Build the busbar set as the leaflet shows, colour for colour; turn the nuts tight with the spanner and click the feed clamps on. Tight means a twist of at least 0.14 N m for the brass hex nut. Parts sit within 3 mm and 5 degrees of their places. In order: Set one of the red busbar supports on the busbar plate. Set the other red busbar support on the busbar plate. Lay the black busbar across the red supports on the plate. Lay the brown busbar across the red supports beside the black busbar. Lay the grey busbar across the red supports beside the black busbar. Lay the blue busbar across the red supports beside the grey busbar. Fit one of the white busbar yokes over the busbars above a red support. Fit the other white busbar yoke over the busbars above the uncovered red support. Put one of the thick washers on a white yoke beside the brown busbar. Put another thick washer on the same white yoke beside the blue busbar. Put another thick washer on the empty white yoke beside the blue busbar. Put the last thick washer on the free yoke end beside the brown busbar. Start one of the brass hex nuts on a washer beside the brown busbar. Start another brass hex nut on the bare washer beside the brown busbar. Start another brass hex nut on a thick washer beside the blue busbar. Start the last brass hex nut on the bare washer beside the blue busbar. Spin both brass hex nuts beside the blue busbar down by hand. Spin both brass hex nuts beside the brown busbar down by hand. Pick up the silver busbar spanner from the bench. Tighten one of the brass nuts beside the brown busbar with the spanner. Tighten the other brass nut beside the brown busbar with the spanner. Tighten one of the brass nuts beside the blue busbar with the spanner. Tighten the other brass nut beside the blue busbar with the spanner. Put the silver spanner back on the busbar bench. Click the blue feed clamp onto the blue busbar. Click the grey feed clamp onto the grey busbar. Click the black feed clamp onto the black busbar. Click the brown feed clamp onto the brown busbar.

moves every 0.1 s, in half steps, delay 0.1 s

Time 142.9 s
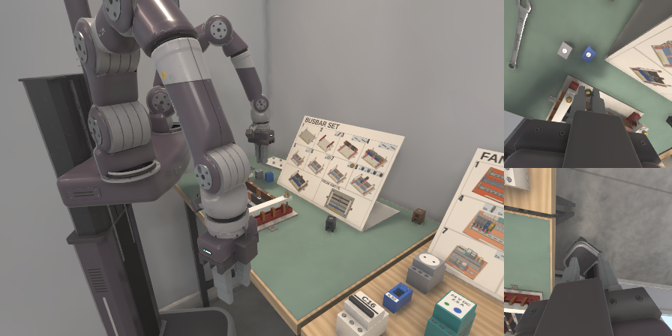C522 R487593345499600500441500420036e459476368 L502597506499600499578501438013e471476501

B483472553
B481466561
B479462568
B479461571
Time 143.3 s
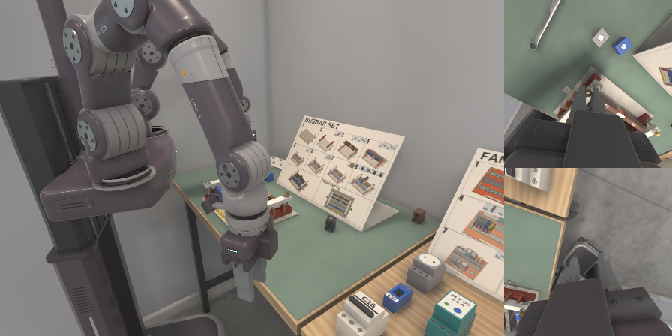C522 R496593345499600500456500410036e466476363 L481597506499600499588500453013e452476496

B479461571
B479463568
B481466563
B484471554
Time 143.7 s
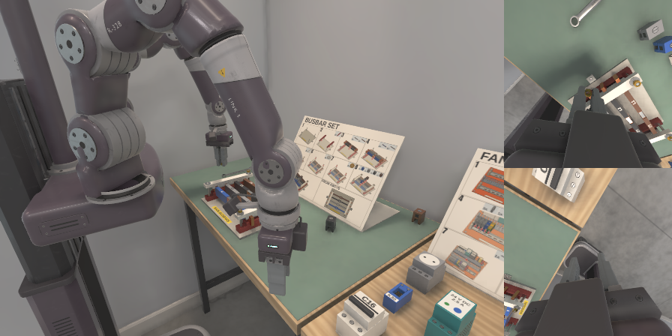C522 R508593348499600500476500403036e474476360 L460596503499600499596500472013e433476487

B486477543
B490484530
B495491516
hold
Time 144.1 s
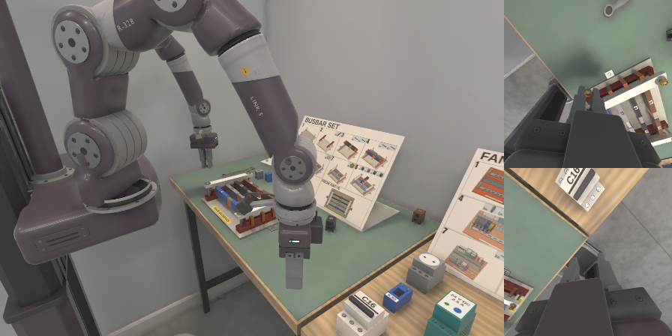C522 R513593350499600500486500401036e478476359 L450596499499600500598500482013e425476482

hold
hold
hold
hold
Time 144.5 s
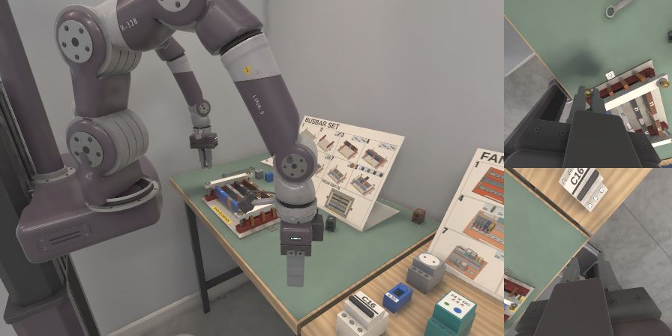C522 R513593351499600500486500401036e478476359 L450597500499600499598501482013e425476482

L499502477500482500500
L500508456500464500500
L502512440500452500500
L504512434498446499500
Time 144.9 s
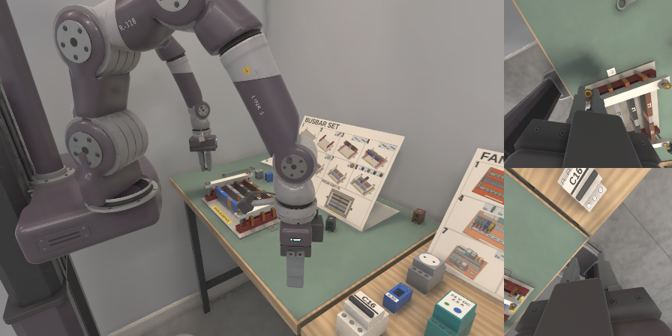C522 R513593351499600500486500401036e478476359 L451599490499600500599501511013e427476477

L501512444498454499500
L498512462498468499500
L498508482500484500500
hold
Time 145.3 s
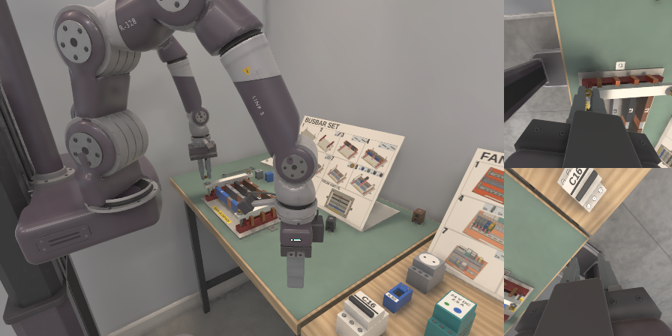C522 R513593351499600500486500401036e478476359 L451601483499600500595501531013e430477473

hold
L497498500
L498498496
L505500484500500497500
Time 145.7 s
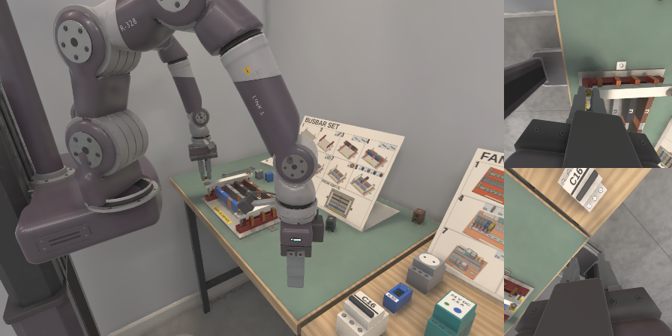C522 R513593351499600500486500401036e478476359 L451601483499600500595501531013e430477473

L510504473
L507504480
L500504493
L497510500
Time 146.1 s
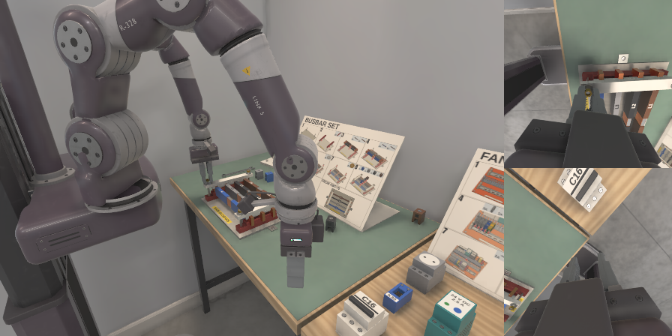C522 R513593351499600500486500401036e478476359 L453602479500600500595500531013e432478470

L496516502
L497510500
hold
L497500500
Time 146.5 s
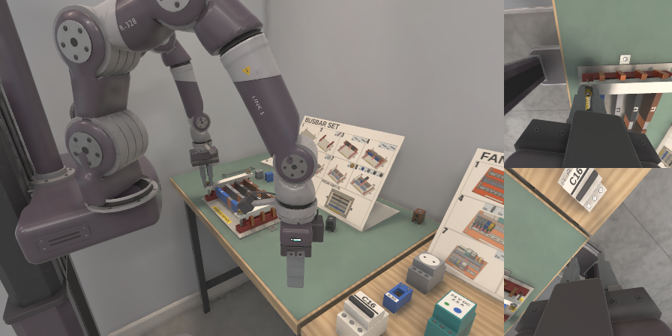C522 R513593351499600500486500401036e478476359 L453604479500600499595500531013e433480471

hold
R496498502500496500486 L497500500500508500500
R490498517500474500500 L497500500501544498500
R481500536500450500500 L496500499501580498500
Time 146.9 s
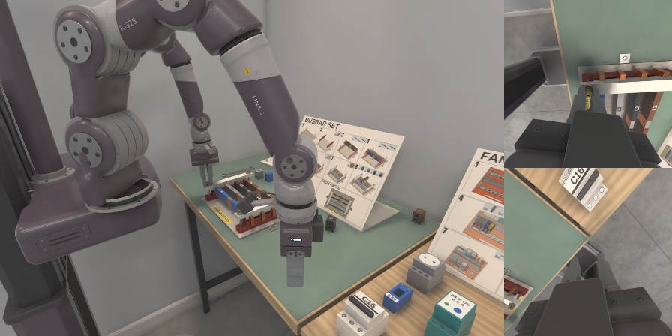C522 R512593353499600500499500400022e478476360 L453604479500600500600500508012e433480471

R474500553500424500500 L494500501500596500500
R470500565501406498500 L494500501500600500500
R468500568501400498500 L494500501500600500500
R468502568500400500500 L495500504500600500500
